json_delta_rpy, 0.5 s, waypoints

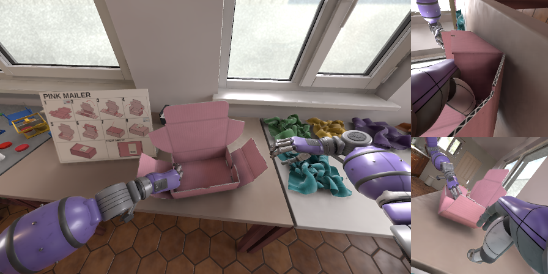R 503 -285 882, 10 55 -83, 15 81 56, 48, tips 15 15 124, 21 79 125, 4 79 125, -13 79 122. L 472 122 841, 85 0 -53, 0 100 -1, 0, tips 15 -38 124, 21 -50 125, 7 -49 125, -12 -48 121. Base. Head 0 43. Camera 172 0 1307, 73 0 -68, 0 -100 0

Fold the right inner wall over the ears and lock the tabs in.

{"right": {"position": {"x": -4.8, "y": 8.7, "z": -23.8}, "rotation": {"roll": 2.1, "pitch": -0.5, "yaw": -0.5}, "grip": 0.51, "thumb": {"thumb_x": 0.1, "thumb_y": -0.3, "thumb_z": 0.0}, "index": {"index_x": 0.0, "index_y": 0.2, "index_z": 0.0}, "middle": {"middle_x": 0.0, "middle_y": 0.1, "middle_z": 0.0}, "ring": {"ring_x": 0.0, "ring_y": -0.1, "ring_z": 0.0}}, "left": {"position": {"x": 3.1, "y": 0.4, "z": -8.5}, "rotation": {"roll": 0.6, "pitch": 0.7, "yaw": 0.2}, "thumb": {"thumb_x": 4.4, "thumb_y": -31.1, "thumb_z": -15.0}, "index": {"index_x": -1.4, "index_y": 18.6, "index_z": -9.3}, "middle": {"middle_x": -1.8, "middle_y": 9.3, "middle_z": -5.2}, "ring": {"ring_x": 1.4, "ring_y": 4.5, "ring_z": -1.6}}}
